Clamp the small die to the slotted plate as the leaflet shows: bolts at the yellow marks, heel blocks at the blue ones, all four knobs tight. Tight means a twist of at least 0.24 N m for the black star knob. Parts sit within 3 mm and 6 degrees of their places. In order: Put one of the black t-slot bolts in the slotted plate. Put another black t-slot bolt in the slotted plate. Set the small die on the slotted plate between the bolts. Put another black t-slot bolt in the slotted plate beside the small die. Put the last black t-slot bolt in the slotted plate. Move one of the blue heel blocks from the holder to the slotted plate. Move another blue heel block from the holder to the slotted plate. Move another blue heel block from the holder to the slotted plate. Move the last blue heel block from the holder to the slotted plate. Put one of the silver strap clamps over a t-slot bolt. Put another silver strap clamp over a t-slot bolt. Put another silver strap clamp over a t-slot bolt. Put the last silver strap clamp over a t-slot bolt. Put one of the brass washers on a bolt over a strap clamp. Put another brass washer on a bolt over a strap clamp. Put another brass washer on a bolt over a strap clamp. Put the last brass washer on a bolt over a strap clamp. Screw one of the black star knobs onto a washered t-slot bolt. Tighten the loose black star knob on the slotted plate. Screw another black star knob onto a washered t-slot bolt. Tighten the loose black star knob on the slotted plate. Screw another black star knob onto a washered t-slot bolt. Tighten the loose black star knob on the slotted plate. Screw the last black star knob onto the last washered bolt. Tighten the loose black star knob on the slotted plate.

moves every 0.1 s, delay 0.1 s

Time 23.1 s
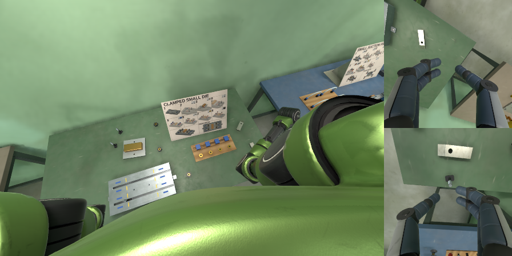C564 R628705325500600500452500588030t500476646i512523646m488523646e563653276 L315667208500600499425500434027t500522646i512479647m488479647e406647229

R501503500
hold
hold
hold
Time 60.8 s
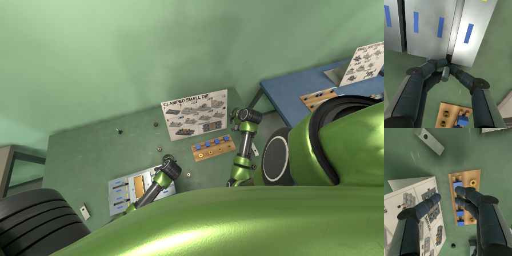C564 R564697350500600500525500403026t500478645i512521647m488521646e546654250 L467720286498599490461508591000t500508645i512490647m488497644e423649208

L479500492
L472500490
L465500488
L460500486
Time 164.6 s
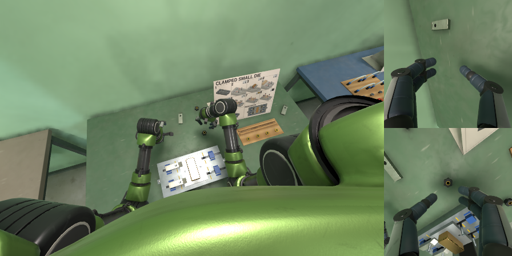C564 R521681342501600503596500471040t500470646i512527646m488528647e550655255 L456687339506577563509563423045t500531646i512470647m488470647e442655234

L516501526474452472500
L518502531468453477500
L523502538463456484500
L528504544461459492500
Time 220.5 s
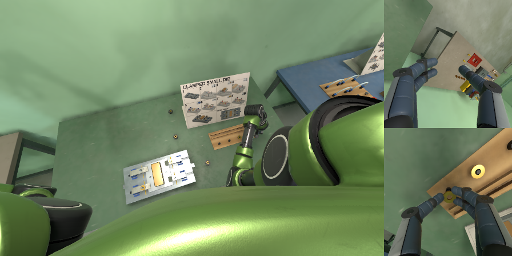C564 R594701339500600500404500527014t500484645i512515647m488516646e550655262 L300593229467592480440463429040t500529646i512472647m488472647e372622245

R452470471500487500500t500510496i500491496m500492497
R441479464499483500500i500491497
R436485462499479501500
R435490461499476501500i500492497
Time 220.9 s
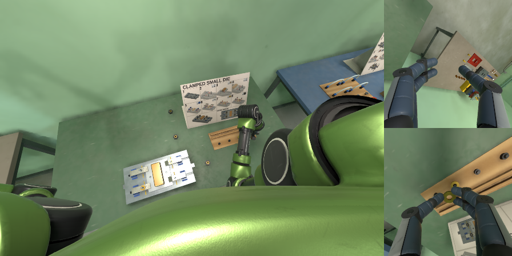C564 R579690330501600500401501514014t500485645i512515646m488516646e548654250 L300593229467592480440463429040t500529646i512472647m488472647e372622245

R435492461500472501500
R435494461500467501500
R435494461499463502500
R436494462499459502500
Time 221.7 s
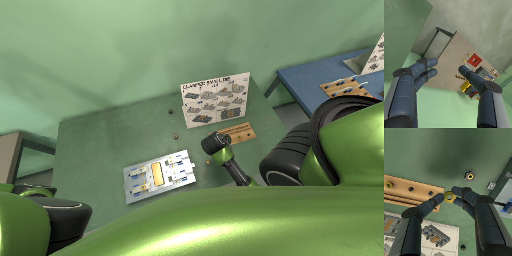C564 R533684305502600500424501435014t500485645i512515647m488516646e577646233 L300593229467592480440463429040t500529646i512472647m488472647e372622245

R435494462499452501500
R434494461499455501500
R433494460498458501500
R433495460498462501500
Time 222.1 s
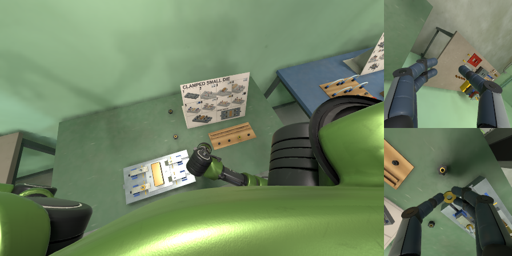C564 R510682292502600501471501404014t500485645i512515647m488516646e584648251 L300593229467592480440463429040t500529646i512472647m488472647e372622245

R433496460499466501500
R435500461499472502500
R439505463499477501500
R453512471499483501500
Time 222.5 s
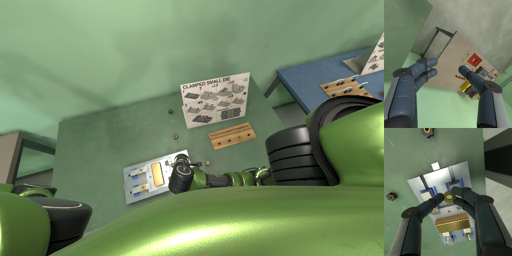C564 R486681278502600501513500401014t500485645i512515647m488516646e570653261 L300593229467592480440463429040t500529646i512472647m488472647e373622245

R469516481499489501500
R485515490
hold
R499503498
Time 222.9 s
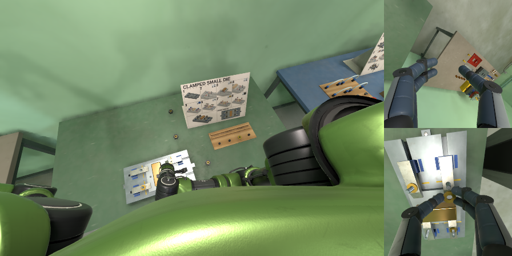C564 R473685270502600500529500404014t500485645i512515647m488516646e560654262 L300593229467592480440463429040t500529646i512472647m488472647e373622245

hold
hold
R503500500499500500500
R507500502498500500500
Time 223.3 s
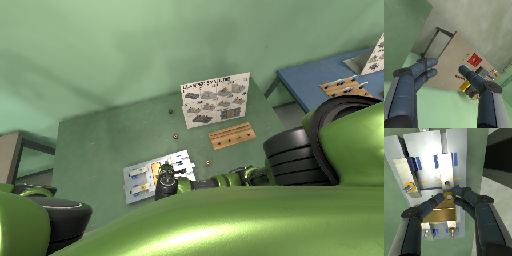C564 R472686270501600500529499404014t500485645i512515647m488516646e560654262 L300593229467592480440463429040t500529646i512472647m488472647e373622245

R510500503
R510501503498500500500
R509502503
R507502502499500499500
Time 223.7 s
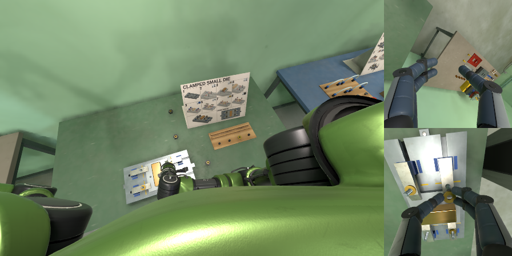C564 R475686271501600497529497404014t500485645i512515647m488516646e562654262 L300593229467592480440463429040t500529646i512472647m488472647e373622245

R504503501
R502504499
R501506499
R501507499
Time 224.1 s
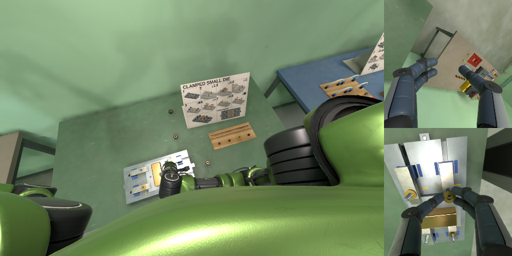C564 R476687272502600496529496404014t500485645i512515647m488516646e564654261 L300593229467592480440463429040t500529646i512472647m488472647e373622245

R502508500
R502509500
R502509499
R501508499
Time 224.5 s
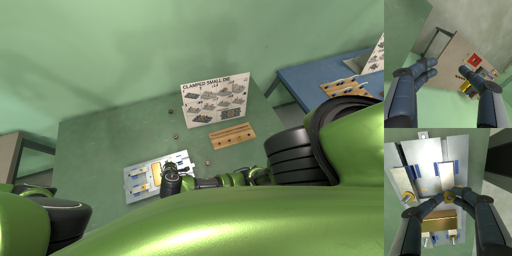C564 R476690272502600496529496404014t500485645i512515647m488516646e564654262 L300593229467592480440463429040t500529646i512472647m488472647e373622245

R501505499
hold
hold
hold
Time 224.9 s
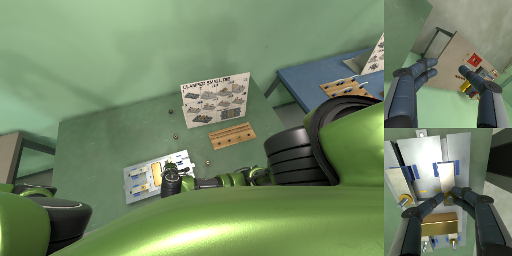C564 R476693272502600496529496404014t500485645i512515647m488516646e565654262 L300593229467592480440463429040t500529646i512472647m488472647e373622245

Rt500504499i500495499m500496499
Rt500499500i500499500m500499500
Rt500498500i500502500m500502500
Rt500498500i500503500m500503500
Rt500497500i500504500m500504500
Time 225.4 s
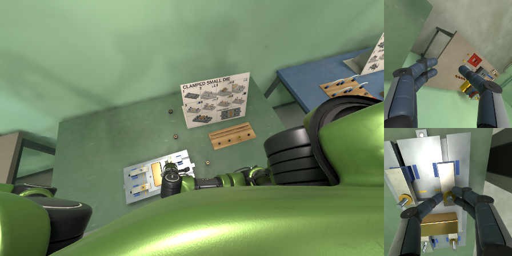C564 R476693272502600496529496404017t500482645i512516647m488518646e565654262 L300593229467592480440463429040t500529646i512472647m488472647e373622245

Rt500493500i500509500m500507500
Ri500507500
Rt500495500m500504500
Rm500501500
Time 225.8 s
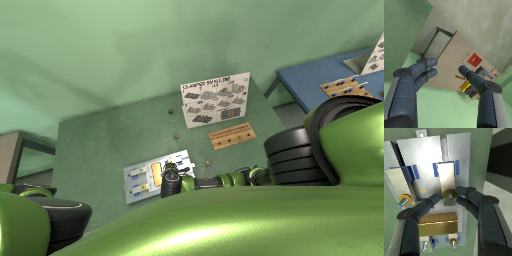C564 R476693272502600496529496404030t500476645i512523647m488524646e565654262 L300593229467592480440463429040t500529646i512472647m488472647e373622245

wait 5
R501494499
R501484499
R503472501t500497500i500503499m500503500
R507464503500502500500
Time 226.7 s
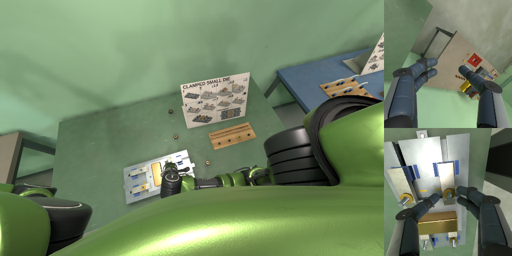C564 R476691271502600496529496404032t500475645i512525647m488524646e564654262 L300593229467592480440463429040t500529646i512472647m488472647e373622245

R519465510500507500500i500502500
R535473520500514500500m500501500
R551484530500521500500
R560494536500528500500
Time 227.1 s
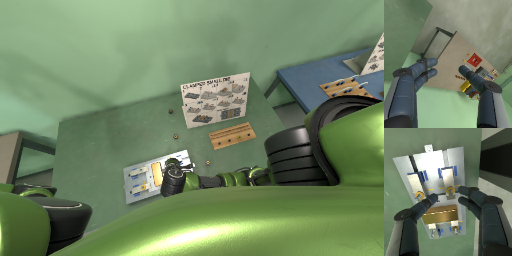C564 R482679275501600496522496402038t500472645i512527647m488527647e566653261 L300593229467592480440463429040t500529646i512472647m488472647e373622245

R564502538501534500500
R565506539501539500500
R564509538502543499500
R564510538501547499500
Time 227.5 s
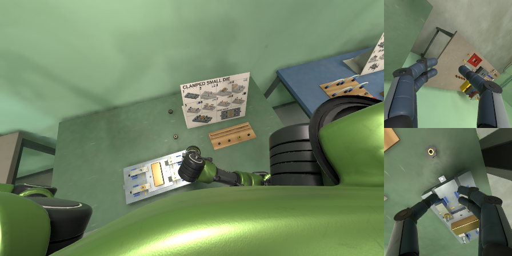C564 R503678288499600496484496401038t500472645i512527647m488527647e580650253 L300593229467592480440463429040t500529646i512472647m488472647e372622245

R564511538502550498500
R565511539501553498500
R565511539501553498500
R565511539501551498500
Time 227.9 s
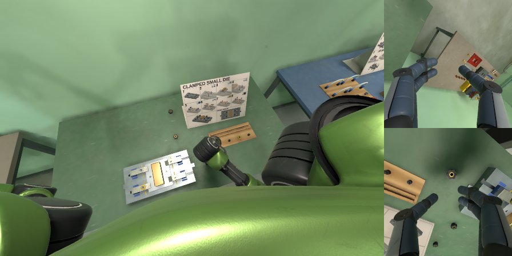C564 R525682302498600497431496427038t500472645i512527647m488527647e578647237 L300593229467592480440463429040t500529646i512472647m488472647e372622245

R565512539502548498500
R565512539501544497500
R565512539501540497500
R565513540501535498500
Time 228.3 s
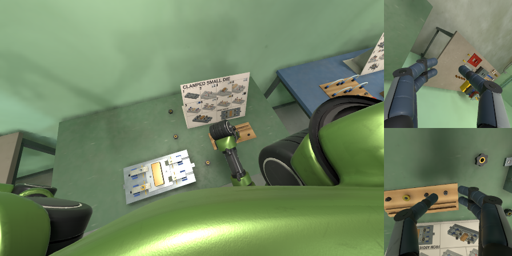C564 R547686316497600499402497478038t500472645i512527647m488527647e559650234 L300593229467592480440463429040t500529646i512472647m488472647e373622245

R563516538501530498500
R559520536500525498500
R548523529500519498500
R534524520500512498500
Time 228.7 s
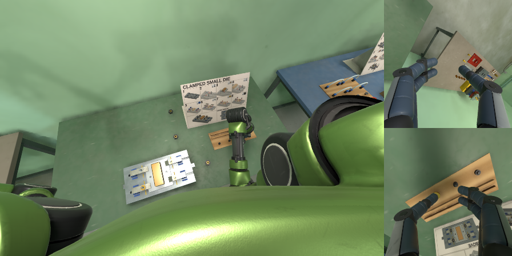C564 R569691329498600499401498517038t500472645i512527647m488527647e549654248 L300593229467592480440463429040t500529646i512472647m488472647e373622245

R519520510501506499500
R509512504
hold
hold
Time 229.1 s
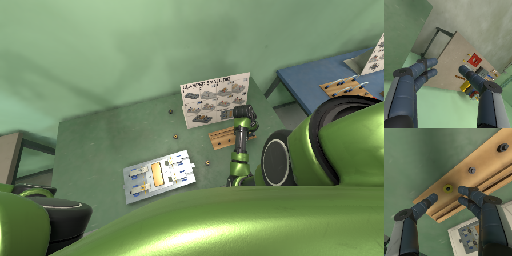C564 R577698334499600500404499528038t500472645i512527647m488527647e549654254 L300593229467592480440463429040t500529646i512472647m488472647e372622245

R501500500
hold
hold
R501510500
R501520499500501499500t500503500i500497500m500496500
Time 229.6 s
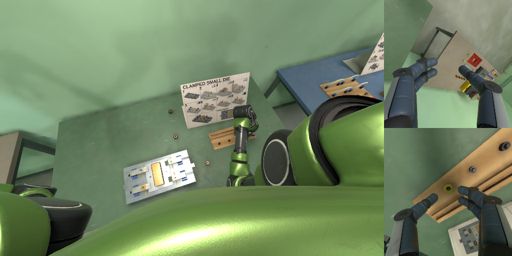C564 R578698334499600500404499528038t500472645i512527647m488527647e549654254 L300593229467592480440463429040t500529646i512472647m488472647e372622245

R501526499m500498500
R502524499i500497500m500497500
R501516499t500503499i500497499m500498499
R501508499t500507499i500494499m500494499
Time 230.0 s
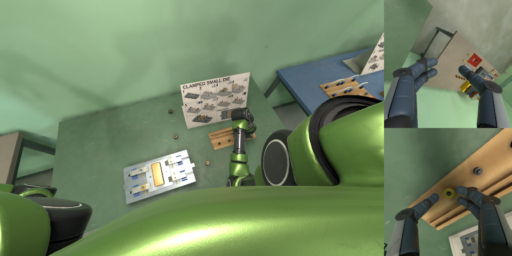C564 R578706334500600500404500529033t500475645i512524647m488525647e549654254 L300593229467592480440463429040t500529646i512472647m488472647e372622245

Rt500502500i500498500m500499500
Rt500504499i500496499m500497499
Rt500503501i500496501m500497501
hold
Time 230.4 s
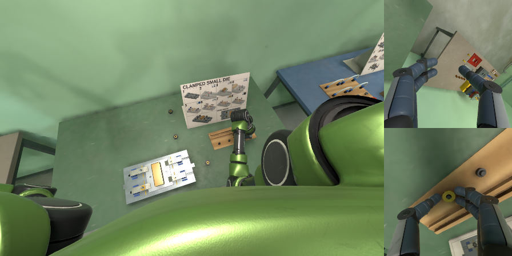C564 R578708334500600500404500529024t500479644i512520646m488521646e549654254 L300593229467592480440463429040t500529646i512472647m488472647e372622245

Ri500497501m500497501
Rt500504500i500495500m500495500
Rt500501500i500499500m500495500
Rt500499500m500495500
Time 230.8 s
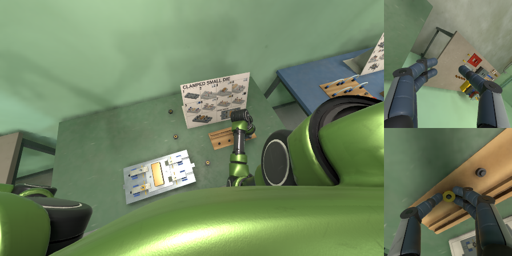C564 R578708334500600500404500529018t500482645i512517647m488517647e549654254 L300593229467592480440463429040t500529646i512472647m488472647e372622245

Rt500503499i500497499m500499499
Rt500508497i500494497m500497498
Rt500510497i500493498m500497498
Rt500508497m500496498
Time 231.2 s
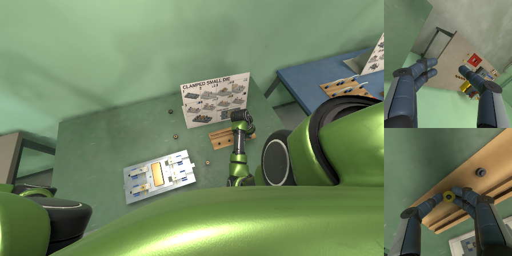C564 R578708334500600500404500529015t500483645i512516646m488516646e549654254 L300593229467592480440463429040t500529646i512472647m488472647e372622245

Rt500506498m500495498
Ri500493498m500494498
Rt500506498
hold
hold
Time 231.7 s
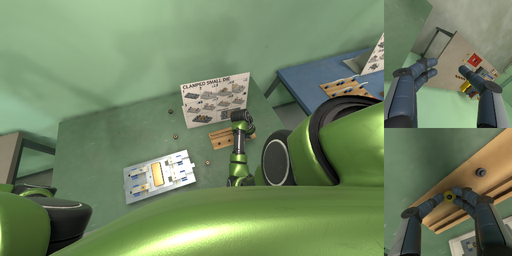C564 R578708334500600500404500529014t500484645i512516647m488516646e549654254 L300593229467592480440463429040t500529646i512472647m488472647e372622245

R501489500i500493497
R501476500t500507497m500494498
R498460499500498500500i500492497
R493451496500496500500
R478447491501489500500t500508497m500493498
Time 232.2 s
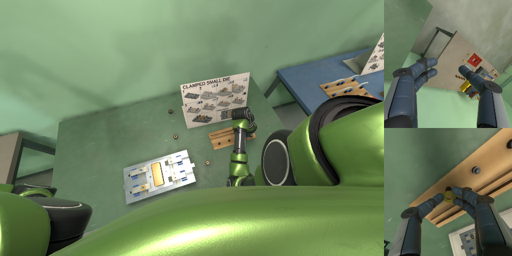C564 R577701334501600500404501528014t500484644i512515646m488516646e549654254 L300593229467592480440463429040t500529646i512472647m488472647e372622245

R462449485503482499500t500509497i500492497
R447459479504474499500
R437470474504469499500
R432482472502466500500
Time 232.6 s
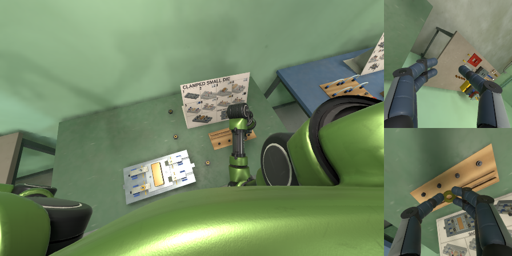C564 R566683330502600503400501510014t500484644i512515646m488516646e550654248 L300593229467592480440463429040t500529646i512472647m488472647e372622245

R430489472500463500500
R430495473498462501500
R429499474497460501500
R428501473497460501500
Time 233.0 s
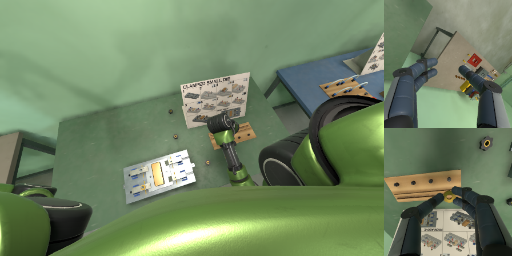C564 R541678321502600505406503467014t500484644i512515646m488516646e560652240 L300593229467592480440463429040t500529646i512472647m488472647e373622245

R428501473496459500500
R428500472496460500500
R428500472497461500500
R427500472498462501500
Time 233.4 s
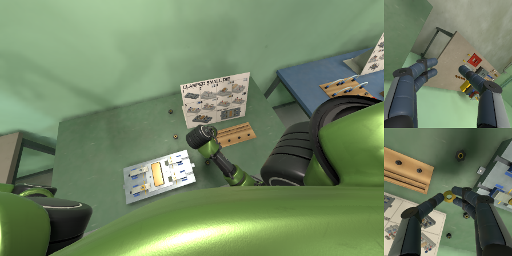C564 R516678312501600502432502427014t500484644i512515646m488516646e566652247 L300593229467592480440463429040t500529646i512472647m488472647e372622245

R427501472499464501500
R427501472499467501500
R428500472499469501500
R428500473499472501500
